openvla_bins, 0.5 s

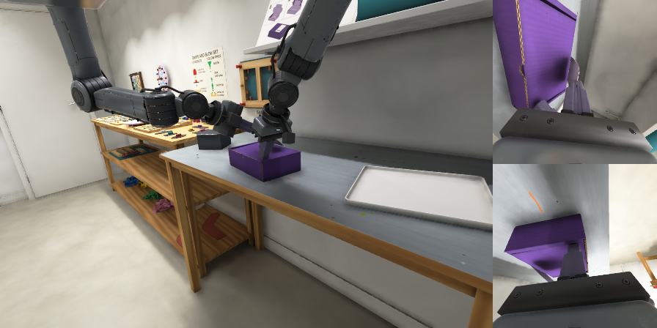R 50 -29 737, -17 70 69, -87 23 -44, 0. L 25 -107 783, 81 25 54, 33 -94 -6, 0. Base. Camera 1083, -9 -95 -31

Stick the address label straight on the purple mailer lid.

128 128 128 128 128 128 1 124 157 133 128 128 128 8 128 128 128
